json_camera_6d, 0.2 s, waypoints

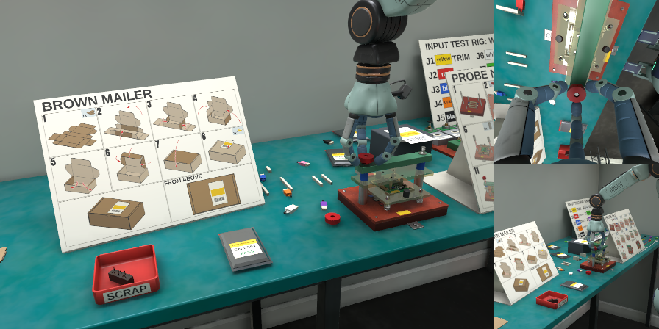R 235 -17 757, 5 92 40, -2 40 -92, 34, tips 0 -25 146, 22 12 147, -22 13 147. Base. Camera 424, -5 -92 -39
{"arm": {"position": [0.235, -0.017, 0.757], "rotation": [0.999, -0.033, -0.040, -0.024, 0.398, -0.917], "gripper": 0.034, "thumb": [0.000, -0.025, 0.146], "index": [0.022, 0.012, 0.147], "middle": [-0.022, 0.013, 0.147]}, "base": [0.000, 0.000, 0.000]}

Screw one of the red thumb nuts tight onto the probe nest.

{"arm": {"position": [0.235, -0.017, 0.757], "rotation": [0.960, -0.150, 0.238, 0.278, 0.369, -0.887], "gripper": 0.034, "thumb": [0.000, -0.025, 0.146], "index": [0.022, 0.013, 0.147], "middle": [-0.022, 0.013, 0.147]}, "base": [0.000, 0.000, 0.000]}
